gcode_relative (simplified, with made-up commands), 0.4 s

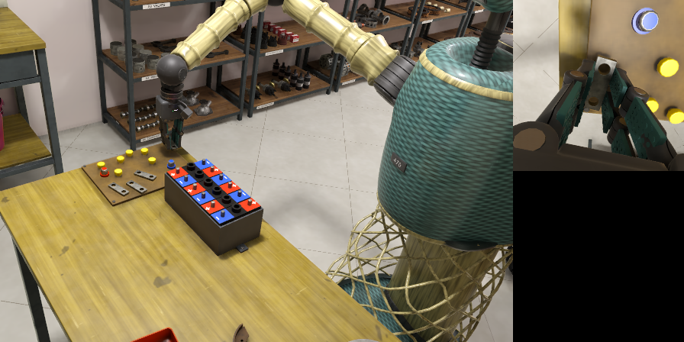R 699 -442 46, 0 0 -100, 99 14 0, 20. Base. Camera 999 797 835, -36 -74 -57, -92 37 11

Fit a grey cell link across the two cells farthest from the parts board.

G91 G1 X-1.8 Y57.4 Z60.3 A0.1 B0.2 C1.8 S0.2
